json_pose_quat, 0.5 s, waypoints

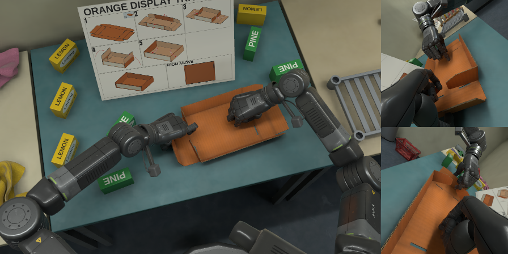R 531 -136 794, 1 20 -98, -8 98 19, 0, tips 21 44 80, 17 50 125, 6 44 75, -10 41 66, -23 39 60. L 512 42 803, 8 -22 -97, -32 92 -23, 32, tips 16 -14 108, 16 -78 109, 6 -44 74, -10 -40 66, -21 -39 60. Base. Camera 104 102 1939, 36 -8 -93, -20 -98 1
{"right": {"position": [0.531, -0.136, 0.794], "rotation": [0.008, -0.039, 0.994, 0.098], "gripper": 0.000, "thumb": [0.021, 0.044, 0.080], "index": [0.017, 0.050, 0.125], "middle": [0.006, 0.044, 0.075], "ring": [-0.010, 0.041, 0.066], "little": [-0.023, 0.039, 0.060]}, "left": {"position": [0.512, 0.042, 0.803], "rotation": [0.019, -0.166, 0.979, -0.115], "gripper": 0.032, "thumb": [0.016, -0.014, 0.108], "index": [0.016, -0.078, 0.109], "middle": [0.006, -0.044, 0.074], "ring": [-0.010, -0.040, 0.066], "little": [-0.021, -0.039, 0.060]}, "base": [0.000, 0.000, 0.000]}

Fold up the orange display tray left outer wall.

{"right": {"position": [0.526, -0.137, 0.772], "rotation": [-0.002, -0.040, 0.995, 0.086], "index": [0.014, 0.062, 0.127], "middle": [0.006, 0.043, 0.075]}, "left": {"position": [0.518, -0.010, 0.839], "rotation": [0.020, -0.168, 0.979, -0.112], "thumb": [0.015, -0.014, 0.108], "index": [0.015, -0.080, 0.109], "middle": [0.006, -0.044, 0.075], "ring": [-0.010, -0.040, 0.067]}}
